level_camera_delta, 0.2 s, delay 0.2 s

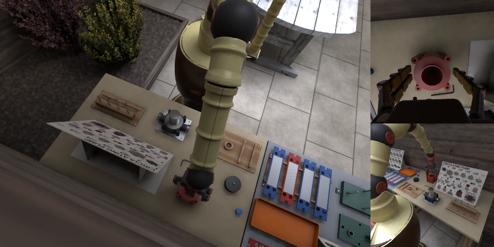R 97 899 118, 0 100 0, -91 1 42, 114. Base. Camera 1756, 8 91 42, 100 -8 0

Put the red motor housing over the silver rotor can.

R500500500500500500470
